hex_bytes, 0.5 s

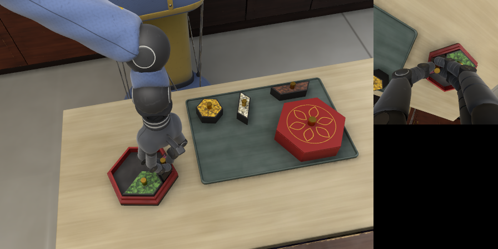R -114 802 459, -2 100 0, -81 -1 -59, 1, tips 0 -13 176, 15 6 176, -15 17 178. Camera 1693, -6 81 58, 100 7 0

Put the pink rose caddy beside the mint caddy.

7F683C838800800800FFF800800800800800800800800800
